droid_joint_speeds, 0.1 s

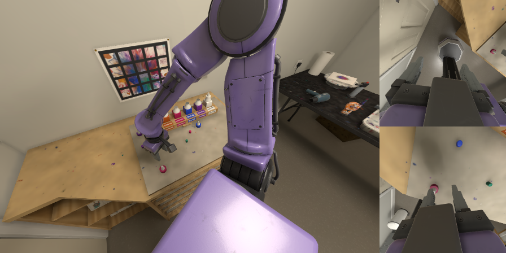R joints 163 12 11 133 -16 -41 31, 375 -208 978, 1 -1 -100, 16 -99 1, 45. L joints 156 53 62 114 -1 -125 101, 360 201 1229, 0 0 -100, 0 -100 0, 94. Torso joints 766. Base. Head -52 48. Camera 98 -62 1480, 41 -52 -75, -79 -62 0

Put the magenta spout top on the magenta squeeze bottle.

[-0.11, 0.02, 0.23, 0.24, -0.48, 0.31, -0.53, 0.52, 0.01, 0.00, 0.00, 0.01, 0.01, 0.00, 0.01, 0.00, 0.000, 0.000, 0.000, 0.00, 0.00, 0.00]
